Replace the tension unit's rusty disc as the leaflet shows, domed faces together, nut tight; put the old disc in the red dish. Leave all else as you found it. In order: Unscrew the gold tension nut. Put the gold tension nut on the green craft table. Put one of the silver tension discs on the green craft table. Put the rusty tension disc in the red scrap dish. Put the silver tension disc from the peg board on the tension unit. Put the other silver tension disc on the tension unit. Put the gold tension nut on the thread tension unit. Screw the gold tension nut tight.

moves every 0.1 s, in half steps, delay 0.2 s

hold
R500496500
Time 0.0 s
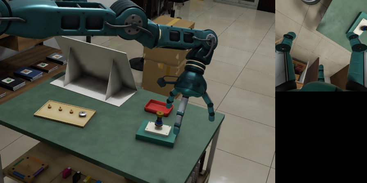C529 R550647484500600500543500590148t500416653i573542653m427542653e499570477

R500486500e500488500
R500480500e500482500
R500486500
hold
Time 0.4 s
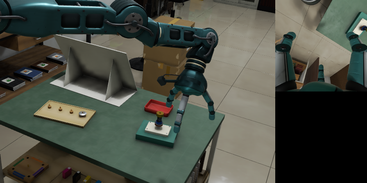C529 R550645484500600500543500590148t500416653i573542653m427542653e499567477

hold
hold
hold
hold
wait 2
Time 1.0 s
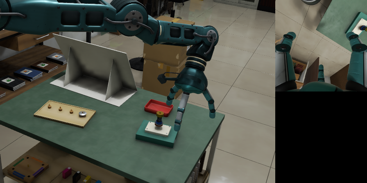C529 R550644484500600500543500590148t500416653i573542653m427542653e499567477

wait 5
R502502502500494498500t500503500i497498500m503498500
R502502504500492498500t500509500i493496500m507496500
R502500502500496500500t500512500i490494500m510494500
Rt500510500i491495500m509495500
R500500500t500507500i491495500m509495500
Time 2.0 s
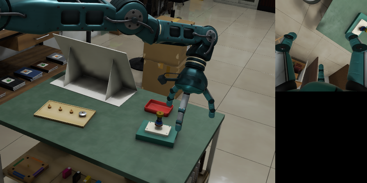C529 R551645485501600500540500592134t500425653i565538653m435538653e499567477

Rt500505500i491495500m509495500
Rt500505500i491495500m509495500
Rt500506500i491495500m509495500
Rt500507500i491495500m510495500
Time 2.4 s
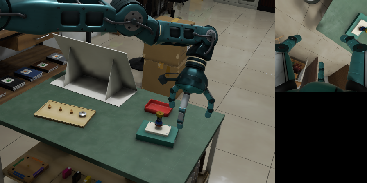C529 R551645485500600500540500592111t500433653i554531653m446531653e499568477

Rt500508500i490494500m510494500
Rt500508500i490494500m510494500
Rt500508500i490494496m510494496
Rt500508499i490494490m510494490
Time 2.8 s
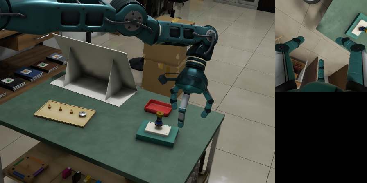C529 R551645485500600500540500592090t500442653i544526653m456525653e499568477

Rt500508499i490494486m510494486
Rt500511496i491495488m509495488
Rt500512491i496498493m503498493
Rt500511489i497498497m502499497
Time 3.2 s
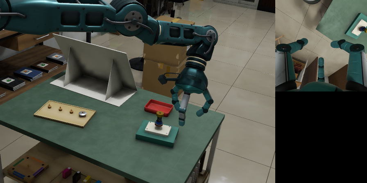C529 R551645485500600500540500592059t500454651i529517639m471517639e499568477

Rt500511489i500500499
Rt500512496i490494495m510494495
Rt500498501i499500500m501499500
Rt500499498
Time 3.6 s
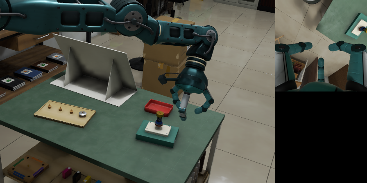C529 R551645485500600500540500592046t500468639i527515636m473516636e499568477

Rt500499497i503502502m497502502
R500500502500502498500t500506497i492495496m508495496
R504502506500502496500t500500499i501501500m499501500
R508504512500504492500t500499499
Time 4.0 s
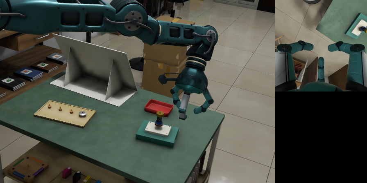C529 R551645485501600500541499591039t500470637i523514635m477514635e499567477

R510510520500508488500
R512512526500512484500
R515514532500514482500
R517512536502516478500
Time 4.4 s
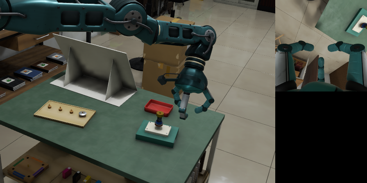C529 R553646488508600500544497590043t500469636i526515636m474515636e498569479

R517514542502518474500
R519512546505522472500
R517516550507526470500e482540524
R517514554507528468500
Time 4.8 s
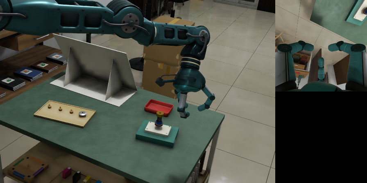C529 R557649497527596499556485582044t500469636i526515636m474515636e495573483

R511514558509530466500
R507512558511534466500
R503510558515536466500
R495510560517540466500
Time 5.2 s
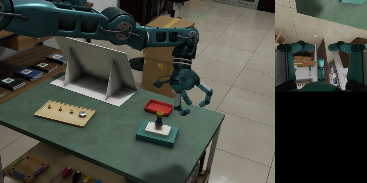C529 R561652509549587496567466566044t500469636i526515636m474515636e490581489

R487510560519542466500
R479510558521544468500
R469512553523546470500
R461512551526548474500
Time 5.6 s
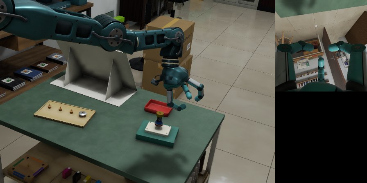C529 R559654520565575489572444542044t500469636i526515636m474515636e482589495

R449516549528550477500
R441518547528552479500
R431522543530552483500
R423524541532554487500
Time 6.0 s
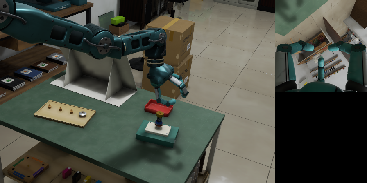C529 R550656531572565477568426503044t500469636i526515636m474515636e473598499

R415528536532554493500
R411530536534552495500
R405534534534550499500
R401534532532550503500
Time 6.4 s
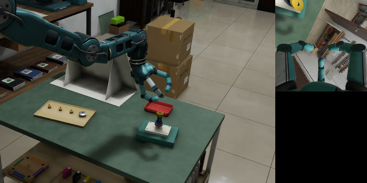C529 R530663541564567463551427455044t500469636i526515636m474515636e463606501

R399534532530548507500
R397534532530546511500
R397532530528544513500
R397528530526542512500
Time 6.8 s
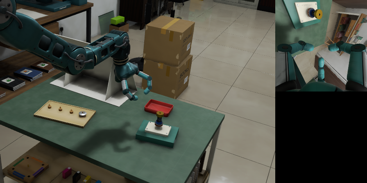C529 R508670548547579460532442425044t500469636i526515636m474515636e453614501

R401526528524540514500
R408522526522538516500
R412520524522534518500
R418516522520530518500
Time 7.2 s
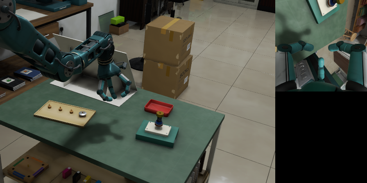C529 R486676554526589464512460409044t500469636i526515636m474515636e445619499

R424514519516526516500
R434508517514524514500
R442508515512520514500
R452506513508516512500
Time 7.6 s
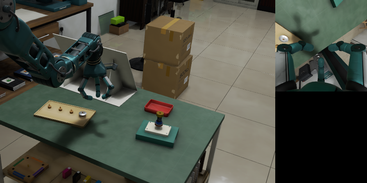C529 R470679558511595471499471404044t500469636i526515636m474515636e440623496

R462504509506512510500
R474502508506510508500
R484500504504506506500
R492500502
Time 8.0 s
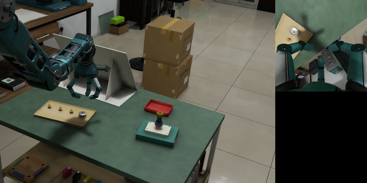C529 R460680561499597476490476403044t500469636i526515636m474515636e437625495

R496500500
hold
hold
hold
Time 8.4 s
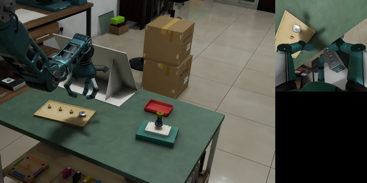C529 R458680562497597478488477403044t500469636i526515636m474515636e437625495

B500500495
B500500483
B500500470
R504500498 B500500468
